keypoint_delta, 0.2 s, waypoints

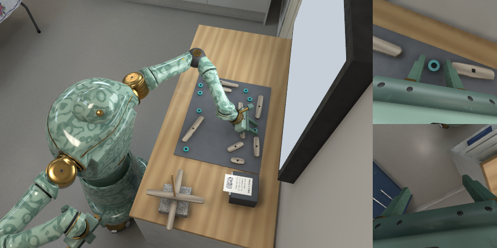R -359 1118 242, 0 100 0, 57 0 82, 110. L 317 1209 761, 75 65 -6, -10 1 -100, 40. Base. Camera 1239, -1 84 55, 100 1 0

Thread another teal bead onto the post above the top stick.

R500500500 L499508500500499499501499499 B500500500
